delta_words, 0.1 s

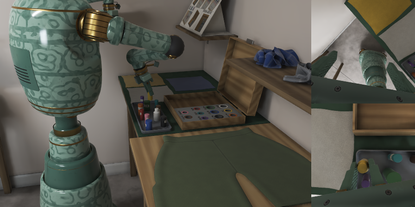R -35 554 1504, 31 94 16, 43 1 -90, 25. L -268 290 1830, 0 100 0, 72 0 -70, 110. Base. Camera 630, 0 38 92, 100 1 0

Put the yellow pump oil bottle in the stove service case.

R right 10 up 30 near 4 tipaway 0 close 3 L right 0 B500500500
